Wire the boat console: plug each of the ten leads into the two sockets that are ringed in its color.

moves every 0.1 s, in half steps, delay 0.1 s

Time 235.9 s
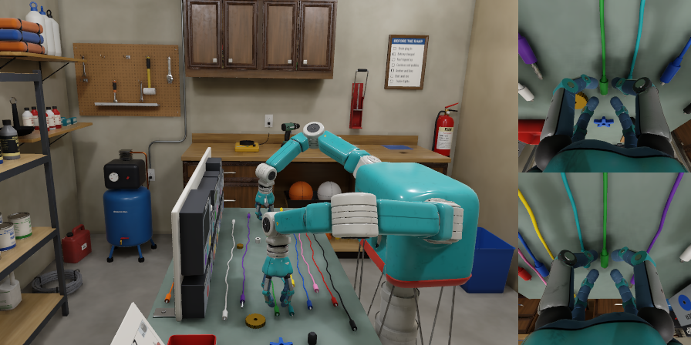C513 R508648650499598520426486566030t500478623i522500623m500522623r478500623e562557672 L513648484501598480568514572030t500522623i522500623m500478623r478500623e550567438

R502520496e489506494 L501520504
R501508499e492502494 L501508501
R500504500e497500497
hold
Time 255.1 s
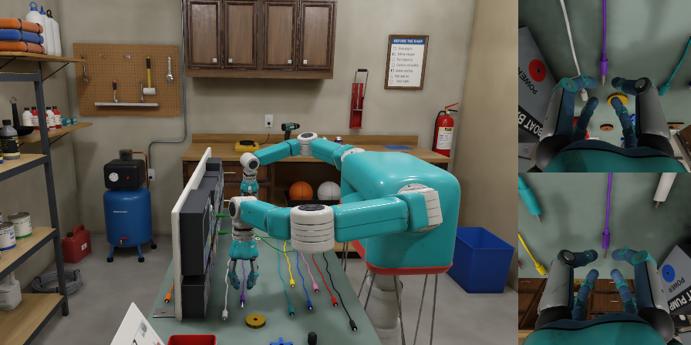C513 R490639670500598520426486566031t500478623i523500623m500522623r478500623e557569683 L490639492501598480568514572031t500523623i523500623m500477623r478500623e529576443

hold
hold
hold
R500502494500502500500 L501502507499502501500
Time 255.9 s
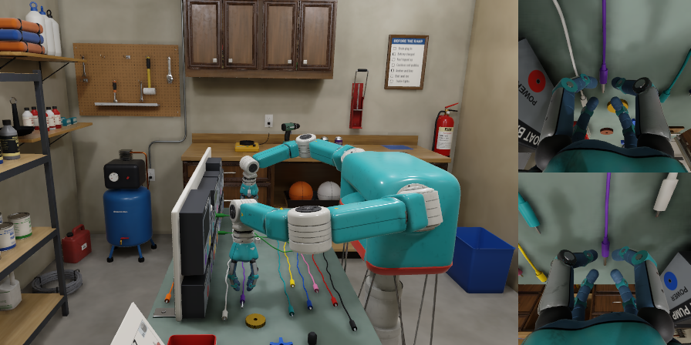C513 R490643666500598520428486568031t500478623i523500623m500522623r478500623e555571682 L490643496501598480569514571031t500523623i523500623m500477623r478500623e528578446

R500534484501502501500 L502534517
R501528492 L502528509
R502522496 L501520504
R501512499 L501512501e500502503
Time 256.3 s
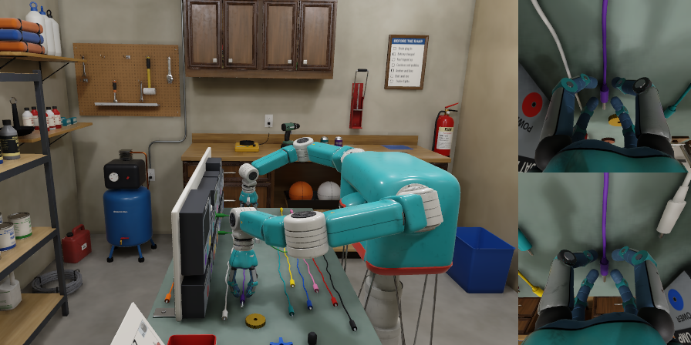C513 R490651663500598520429486569031t500478623i523500623m500522623r478500623e553575680 L489650499501598480570514570031t500523623i523500623m500477623r478500623e527582450

R503504500 L503506500
R503504500 L501502499
hold
Rt500499501
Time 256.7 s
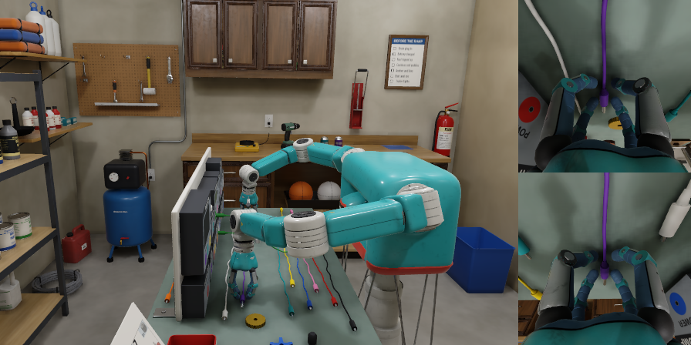C513 R490652663500598520429486569030t500479622i522500623m500522623r478500623e552576680 L489651499500598480570514570031t500522623i523500623m500477623r478500623e526582451

Ri500500501
Rt500498501 Li499500501
L501502499499500501500t500501501
hold
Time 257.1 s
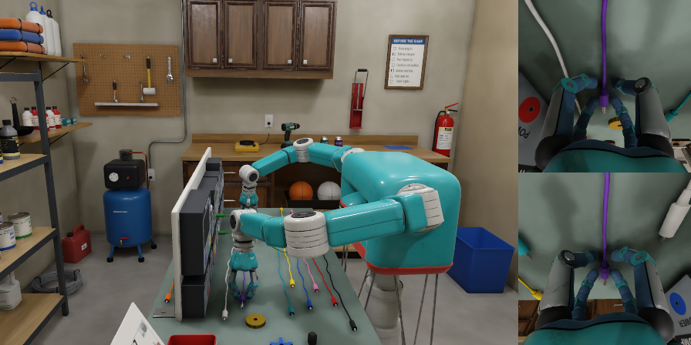C513 R490652663500598520429486569030t500479623i522500623m500522623r478500623e552576680 L489651500500598480570514570031t500522623i522500623m500477623r478500623e526582450

hold
R501500501t500502501i496500500m500496500r504500500 L500500497t500497501i495500500m500504500r505500500
R500500500t500504500i495500500m500495500r505500500 Lt500495500i494500500m500505500
R501498499m500495500 L500500497500502500500r506500500
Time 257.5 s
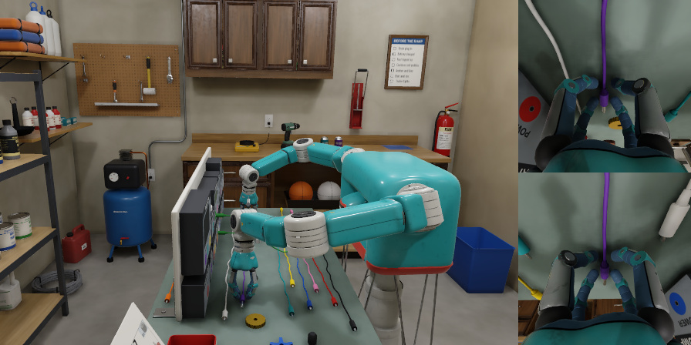C513 R490652663500598520429486569028t500479623i521500623m500521623r479500623e552576680 L489651500500598480570514570028t500520623i520500624m500479623r479500624e526582450

Rt500505500i495500500m500495500r505500500 Lt500494500i494500500m500505500r506500500
R500498500t500504500i495500500m500495500r505500500 L501500499t500495500i494500500m500505500r506500500
Rt500504500i495500500m500495500r505500500 Lt500495500i494500500m500505500r506500500
Rt500504500i495500500r501500500 Lt500495500i494500500m500501500r501500499
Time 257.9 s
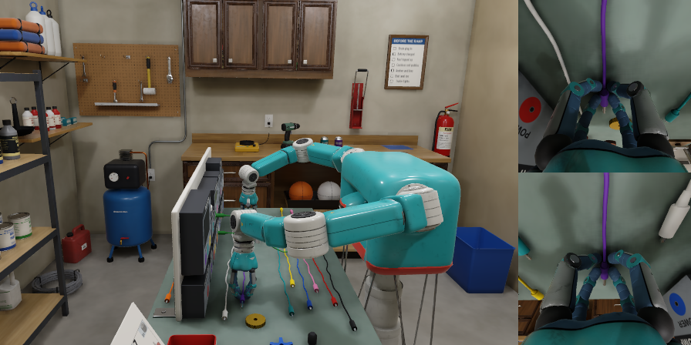C513 R490652663500598520429486569017t500485623i515500623m500516624r484500623e552576680 L489652499500598480570514570017t500513623i514500624m500483624r485500624e527582450

R501500499t500504500i495500500m500500499 L501500501t500495500i499500499m500500499
Rt500504500i495500500m500500499r500500499 Lt500499500i497500499m500503499r504500498
Rt500505500i494500500 L501502499t500493496i488500494m500514494r515500494
Rt500503498i494500497m500492497r508500497 Lt500487491i478500487m500523488r524500487
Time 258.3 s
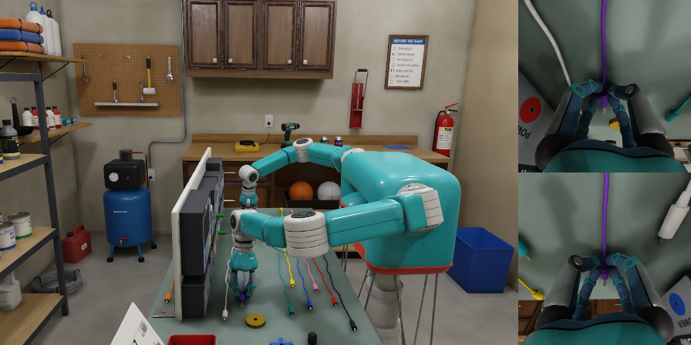C513 R490652663500598520429486569014t500489623i511500624m500516623r484500623e552576680 L489652500500598480570514570014t500511624i512500624m500483624r485500624e526582450

Rt500507496i488500493m500486494r514500494 Lt500483488i473500481m500528482r529500481
R499494499t500508495i487500492m500484494r515500494 L503496500m500527483r528500482
R499486496t500509495i486500492m500484493r516500493 L501492501t500485490
R501468489500498500500t500510495i485500492m500483492r517500492 L497482505
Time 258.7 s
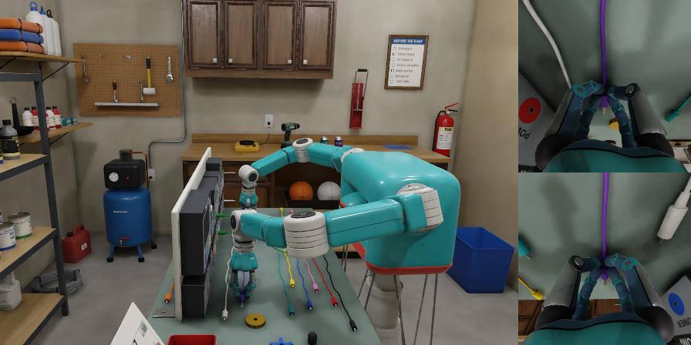C513 R490651662500598520429486569011t500490623i509500623m500514624r485500624e552576680 L489652499500598480570514569010t500508622i510500623m500485623r487500623e526582450

R506450486500496500500t500510494i484500490m500482490r518500490 L498472510
R521428487499492501500t500511494i483500489m500481489r519500489e519460510 L501464513500504500500
R536412487499488501500t500512493i482500488m500480488r520500488e537448518 L506458513500508500500
R555404486499482501500m500479488r521500488 L518448511499512501500
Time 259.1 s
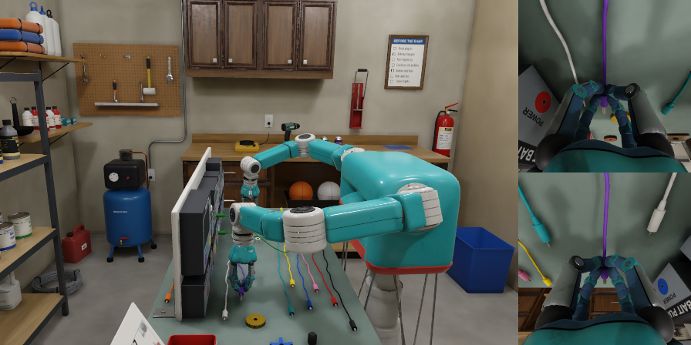C513 R492639660499598520426486566010t500491622i508500623m500514624r485500624e554571681 L489646502500598480572514568010t500508622i510500623m500485623r487500624e526580451

R569400484499478501500t500512493i481500488m500478487r522500487 L528440507499516501500
R578402482498478504500 L535436506500520500500
R584406477497478503500t500514492i479500486m500476485r524500485 L541436504500524500500
R585408473499478501500t500515490i477500484m500474483r526500483 L545438500499524501500
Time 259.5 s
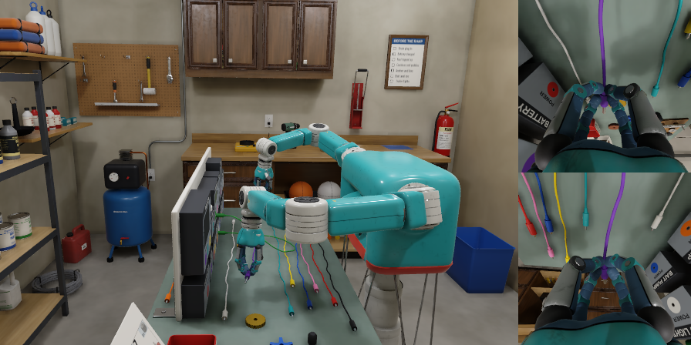C513 R507618656493598518417484553010t500491622i508500623m500514624r485500624e568559686 L495633503496598480580515558010t500508622i510500623m500485623r487500624e526573449

R587410471499478501500t500516490i476500483m500473482r527500482 L548440497499524501500
R587412468499478501500 L554444495500526500500
R584414465499478501500 L557446492500526500500e516460475
R568426453497478500500 L557450489497524500500e515462478
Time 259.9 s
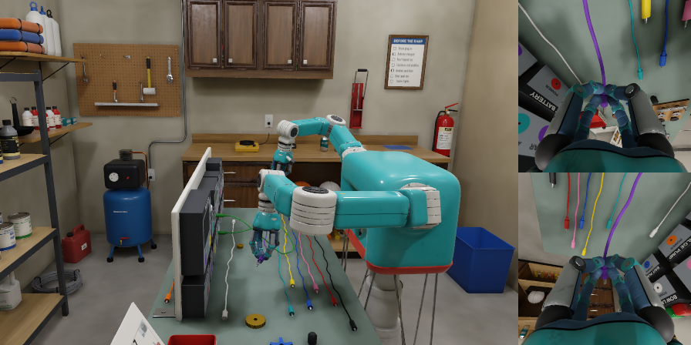C513 R526599649488598516409483538009t500491622i508500623m500514624r485500624e585550688 L506621503492598481590516541010t500508622i510500623m500485623r487500624e529566444

R549440435496478498500 L557450489497524500500
R525460411497478497500 L557450489500524500500
R505476391497478497500e389496481 L556448488500524500500
R493486381499478499500t500513492i479500486m500476485r524500485e365492462 L554450489497524500500
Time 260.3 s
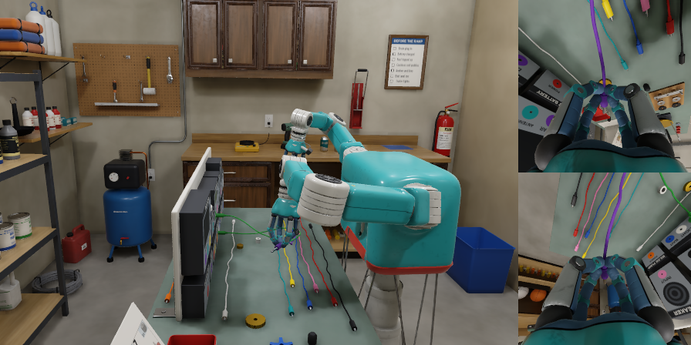C513 R535588633487598512404484522009t500491622i508500622m500514624r485500624e584548687 L518610501487598482596517523010t500508622i510500623m500485623r487500624e533558439

R490492378499478501500t500511494i483500489m500479488r521500488 L557450489497524500500
R490494375498478504500 L560448489500524500500
R491492372497478505500 L559448491500524500500
R491492372497478508500 L554450489499524499500
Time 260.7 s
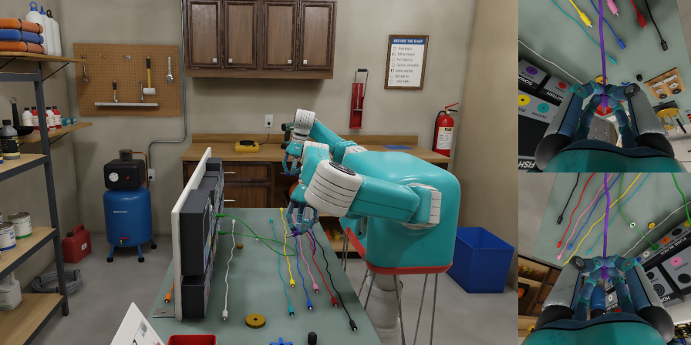C513 R533587606483598509402483506009t500491622i508500623m500514624r485500624e554546675 L531599499484597484598517505010t500508622i510500623m500485623r487500624e537551435

R489492373497478505500 L548452487499524499500
R490494375498478504500 L528456480499524501500
R492494373498476504500 L504462475499526501500
R492492373497476503500 L478470469499526499500e538488461
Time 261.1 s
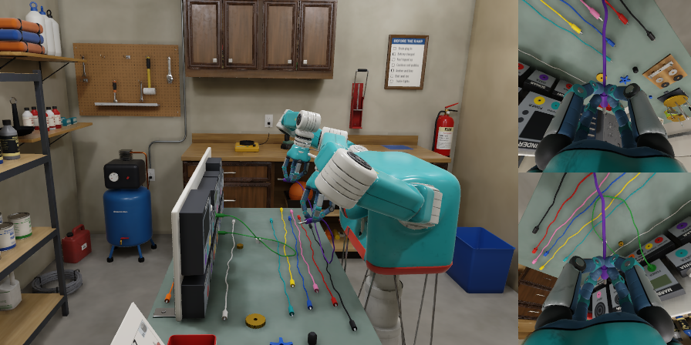C513 R531586578479598505403479490009t500491622i508500623m500514624r485500624e533542650 L538589495480597486597518486010t500508622i510500623m500485623r487500624e542545432

R490492375497478503500t500512493i481500488m500478487r522500487 L457478466500524500500e539494460
R490494378497478503500t500511493i483500489m500479488r521500488 L448492471499524501500e523512469
R490494378497478503500t500513492i480500487m500477486r523500486 L445508477499524501500
R487498383498478504500t500515491i478500485m500475484r525500484 L444524485500524500500
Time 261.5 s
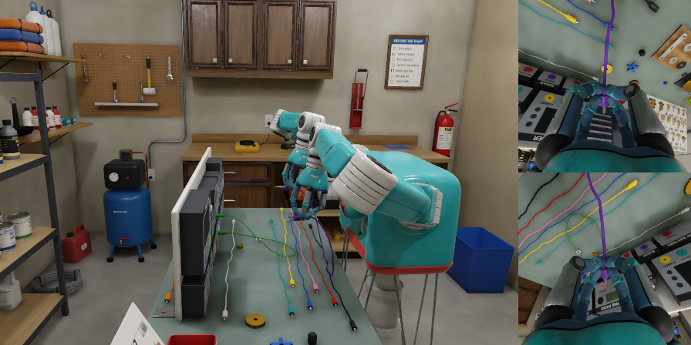C513 R529584550477597499406477474009t500491622i508500623m500514624r485500624e524540623 L529586488478597490593517467010t500508622i510500623m500485623r487500624e549545424

R485508393498476504500t500516490i476500483m500472482r528500482 L445538492500526500500
R479532417497476503500 L446544497499526501500
R471556443497478503500e491534463 L446546500500524503500
R461582471498478504500 L446546502500522503500
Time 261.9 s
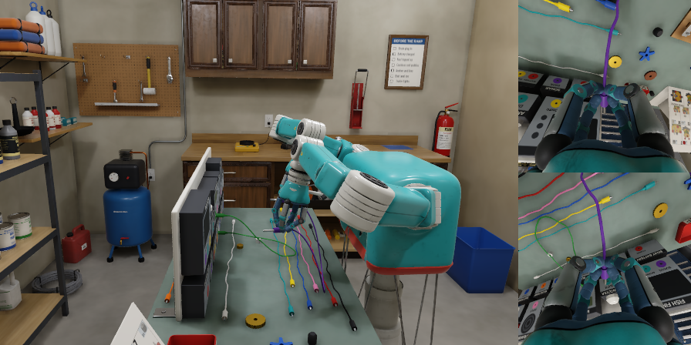C513 R524589528475597494413475458009t500491622i508500623m500514624r485500624e523543603 L516595486477597494585517450010t500508622i510500623m500485623r487500624e548553421

R453600489498478504500t500514492i479500486m500476485r524500485 L445544501499522501500
R452610500497478503500t500512493i482500488m500478487r522500487 L443534499499520501500
R450612501497478503500t500511494i483500489m500479488r521500488 L443526499499516501500
R448606501500478503500t500511493 L445518498501510501500
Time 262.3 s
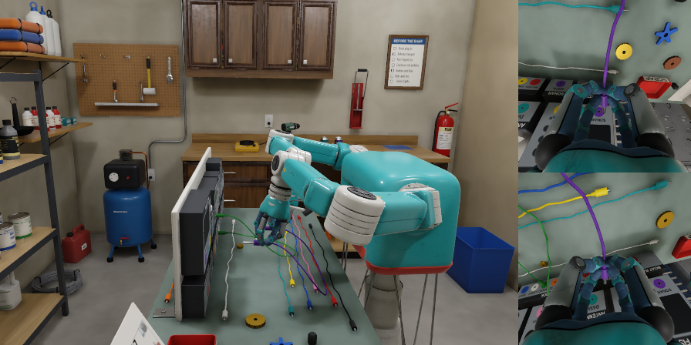C513 R514612526475596488422473444009t500491622i508500623m500514624r485500624e519556603 L503605486476597497576517438010t500508622i510500623m500485623r487500624e545560422

R442596501500480503500t500513492i480500487m500477486r524500486e491558511 L445514498501508501500
R433576500499484501500t500515491i478500485m500474484r526500484 L449514500499506501500
R426556501499488501500t500513492i480500487m500477486r524500486 L456516502499506501500e484524515
R426544501499492501500t500511493i483500489m500479488r521500488 L465522499e488524511
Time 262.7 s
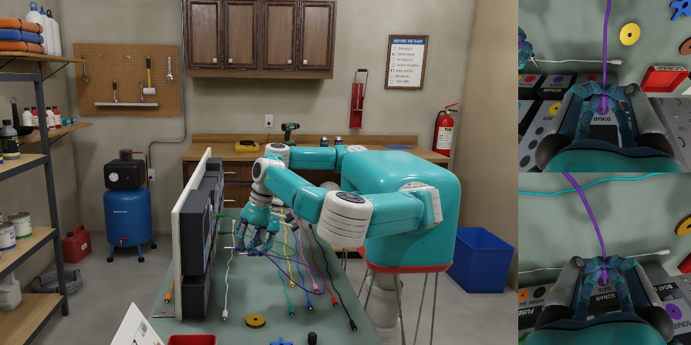C513 R500632525476596484430471434009t500491622i508500623m500514624r485500624e517569605 L491609486475597498572517433010t500508622i510500623m500485623r487500624e542563425

R432536499500494503500 L475526498501502501500e493518507
R449534500 L483524499e494516505
R467534499500498500500 L489522499
R482524500 L494516500
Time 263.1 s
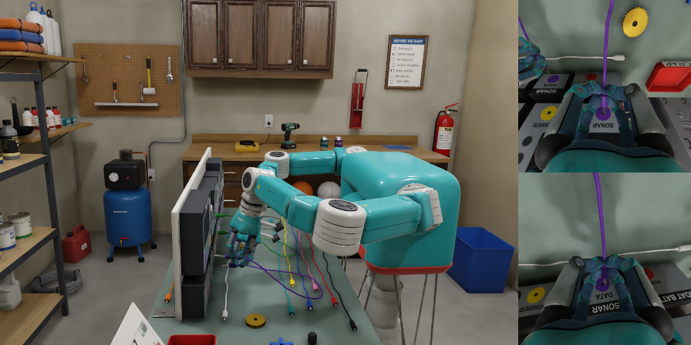C513 R486641525476595483433471432009t500491622i508500623m500514624r485500624e517577603 L485615486475597499571518432010t500508622i510500623m500485623r487500624e539568427

R492514499 L497508500
R499504499 L500502500500502500500
R501500501
R501498501
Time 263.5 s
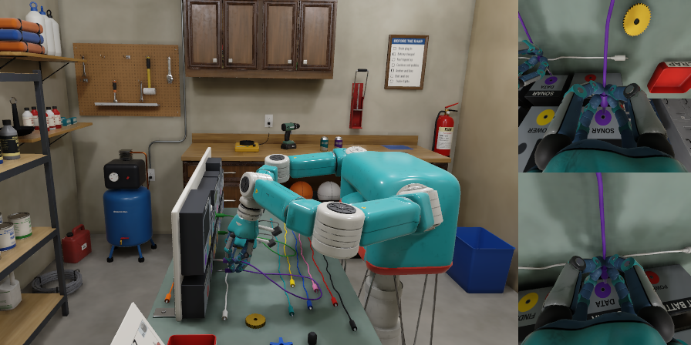C513 R484645525476595482434471431009t500491622i508500623m500514624r485500624e518580602 L484617486475597499570518431010t500508622i510500623m500485623r487500624e539570427

hold
hold
hold
hold
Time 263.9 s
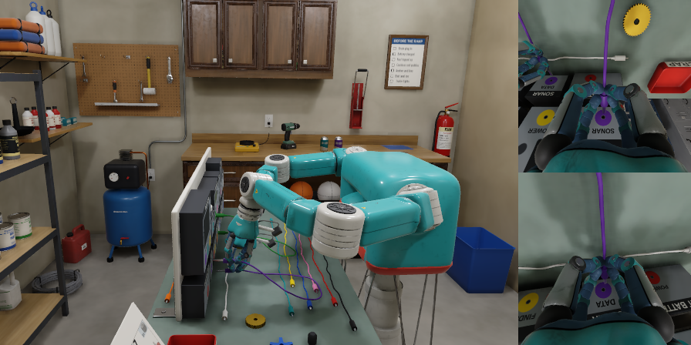C513 R484645525476595483433471431009t500491622i507500622m500514624r485500624e518580602 L484617486475597499570518431010t500508622i510500623m500485623r487500624e539570427

hold
hold
hold
hold
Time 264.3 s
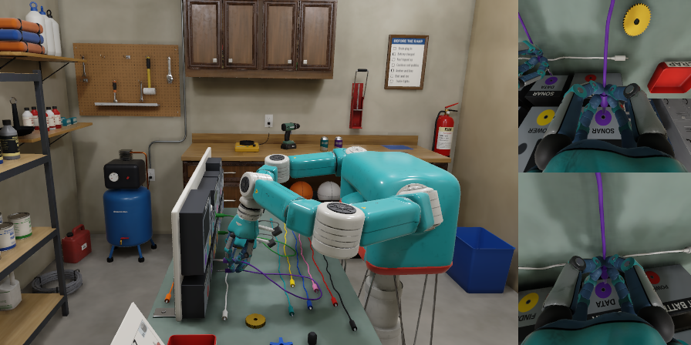C513 R484645525476595483433471431009t500491622i507500622m500514624r485500624e518580602 L484617486475597499570518431010t500508622i510500623m500485623r487500624e539570427

hold
hold
hold
hold
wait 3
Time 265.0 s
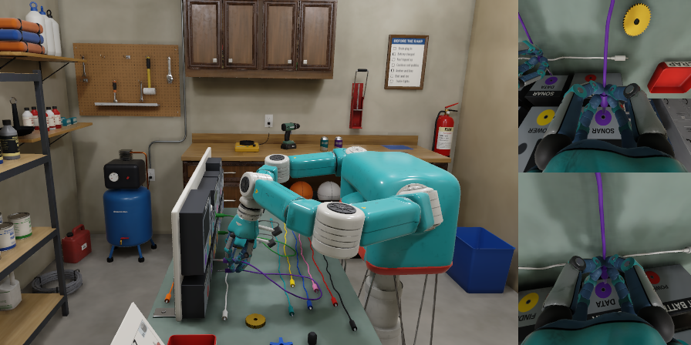C513 R484645525476595483433471431009t500491622i507500622m500514624r485500624e518580602 L484617486475597499570518431010t500508622i510500623m500485623r487500624e539570427

hold
R500496500 L499496501
R497494503 L497496503500498500500
R494492502500502503500 L493494504500498497500
R491492505 L489494502500498497500
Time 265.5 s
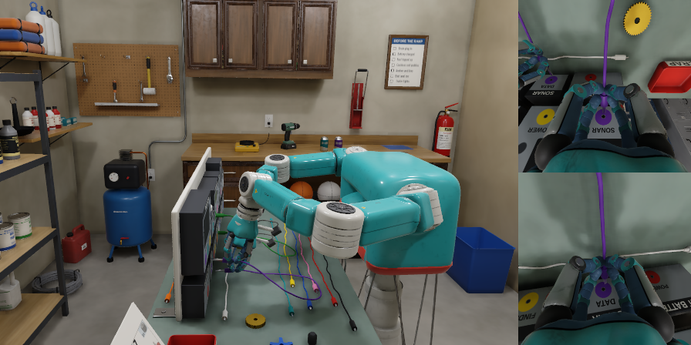C513 R484644525476595483433471431009t500491622i507500622m500514624r485500624e518580602 L484617486475597499571518432010t500508622i510500623m500485623r487500624e539570427

R490494504499502501500 L487494501
R489496502 L487496501
R487496501 L487496501500500500500
R486496499 L484496500
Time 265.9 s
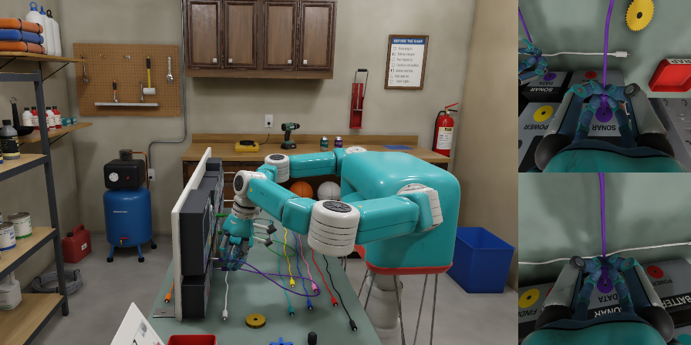C513 R481644526474595482433469433009t500491622i507500622m500514624r485500624e518580602 L481617486476597499572517432010t500508622i510500623m500485623r487500624e537570429

R483496499 L483496499
R482498500 L483496499
R482498500 L482496500
R476498500t500513492i480500487m500477486r524500486 L479494500
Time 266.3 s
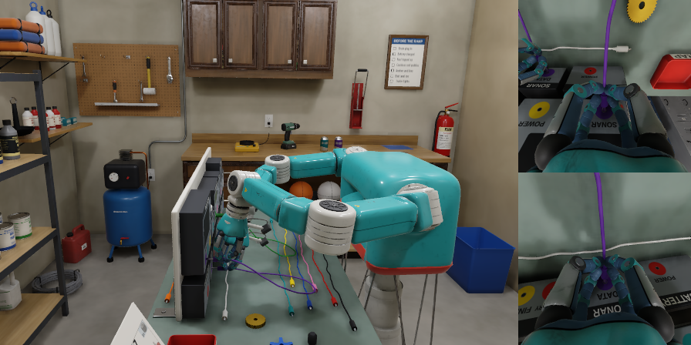C513 R478644525475595482433469433009t500491622i507500622m500514624r485500624e518580601 L477616486477597499572517432010t500508622i510500623m500485623r487500624e536570431

R475500498t500515491i478500485m500475483r526500484 L475494498
R473498500t500517489i476500482m500473481r528500481 L475494498
R467498502 L470494500
R462498502 L465496499
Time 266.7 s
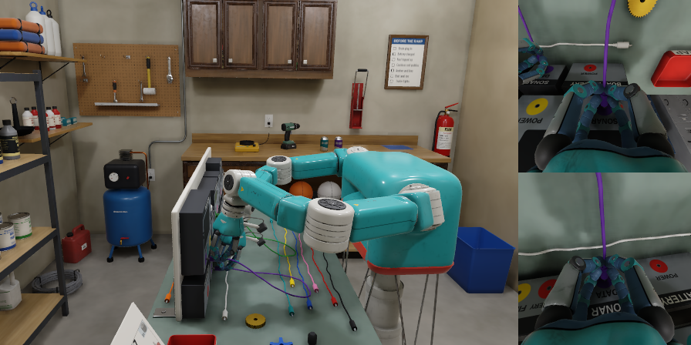C513 R475643525475595482433470432009t500491622i508500622m500513624r485500624e518581599 L475616486477597499572516432010t500508622i510500623m500485623r487500624e534570434

R469500501i476500483 L472496498
R474498501 L479496500
L477496499
hold
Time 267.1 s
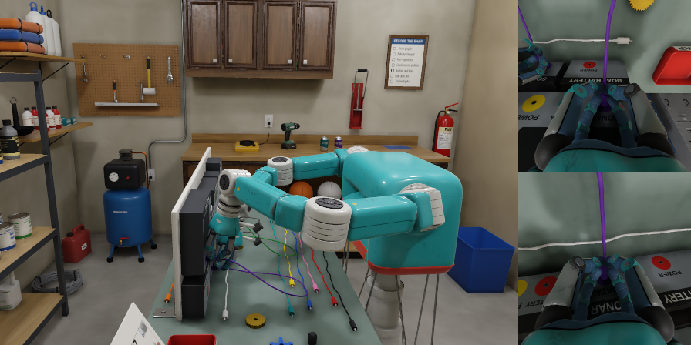C513 R473643525476595483433470432009t500491622i507500622m500513624r485500624e519581597 L472616486478598499572515432010t500508622i510500623m500485624r487500624e533570435

hold
hold
hold
R484498500e499490501 L487496501
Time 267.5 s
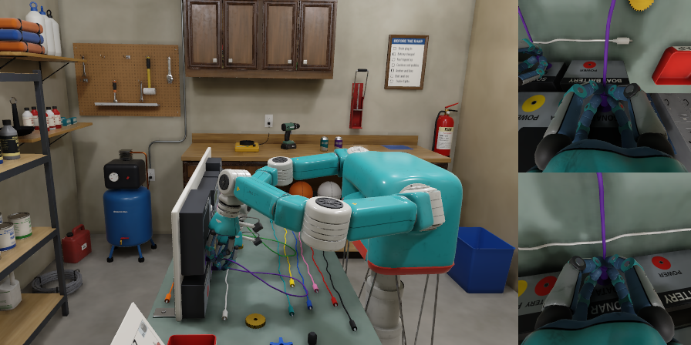C513 R473643525476595483432471432009t500491622i507500622m500513624r485500624e519581597 L472616486478598499572515432010t500508622i510500623m500485624r487500624e533570435

R496498501 L497496500
R501498501 L503496500
R506496500 L506496500
R506496500
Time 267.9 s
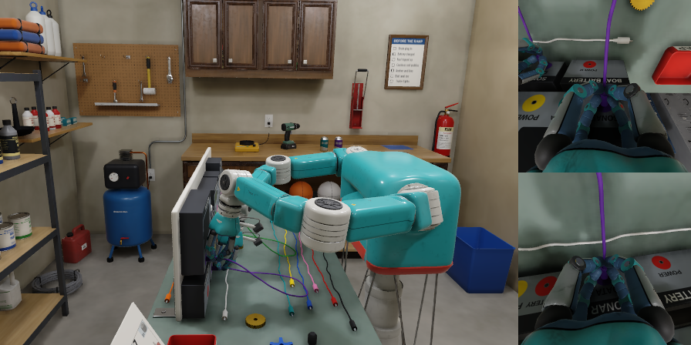C513 R473643525475595482433470433009t500491622i507500622m500513624r485500624e518580598 L472616486477597499572516432010t500508622i510500623m500485624r487500624e534570434

Rt500511494i483500490m500479488r521500488
hold
hold
Ri483500489
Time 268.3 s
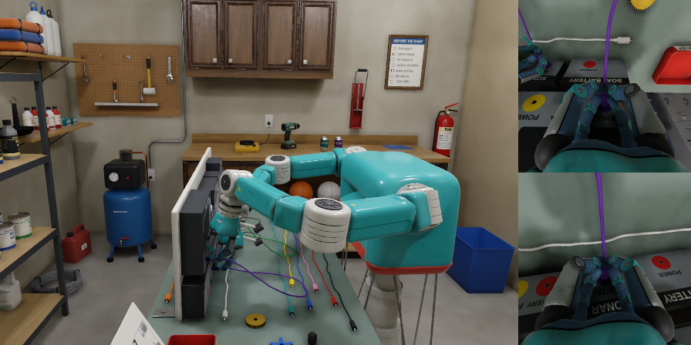C513 R473643525474595482433469433009t500491622i507500623m500513624r485500624e518580599 L473616486476597499572517432010t500508622i510500623m500485624r487500624e534570434

hold
R494496500t500513492i481500487m500477486r524500486
R486496499t500515491i478500485m500475484r526500484
R480496499t500513492i481500487m500477486r524500486
R475496498t500515491i478500485m500475484r526500484
